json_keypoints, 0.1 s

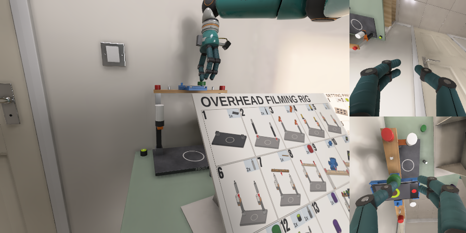R 433 -503 328, 3 6 -100, -84 54 1, 41, tips 0 -30 146, 12 28 146, -12 29 147. L 575 -2 533, 38 -18 -91, 42 91 0, 28, tips 0 23 145, 12 -22 147, -12 -22 147. Base. Head -46 11. Camera 170 -67 267, 69 -71 -18, -72 -70 0
{"right": {"points": [430.0, -510.5, 447.6, 458.9, -519.3, 327.6, 407.8, -486.1, 328.3], "thumb": [0.0, -29.7, 145.8], "index": [11.5, 28.1, 146.5], "middle": [-11.5, 28.6, 146.6]}, "left": {"points": [529.4, 19.3, 641.5, 585.5, 19.5, 532.7, 565.1, -24.2, 532.8], "thumb": [0.0, 23.1, 145.4], "index": [11.5, -22.2, 146.7], "middle": [-11.5, -22.2, 146.7]}, "base": [0.0, 0.0, 0.000], "head": [-0.800, 0.184]}

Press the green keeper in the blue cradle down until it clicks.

{"right": {"points": [430.2, -510.9, 441.6, 458.9, -519.3, 321.4, 407.7, -486.1, 322.4], "index": [11.5, 28.0, 146.4], "middle": [-11.5, 28.7, 146.6]}, "left": {"points": [530.1, 19.3, 641.1, 586.1, 19.4, 532.3, 565.8, -24.1, 532.4], "thumb": [0.0, 22.7, 145.4], "index": [11.5, -22.3, 146.6], "middle": [-11.5, -22.1, 146.6]}, "base": [0.2, 0.0, 0.000], "head": [-0.798, 0.185]}
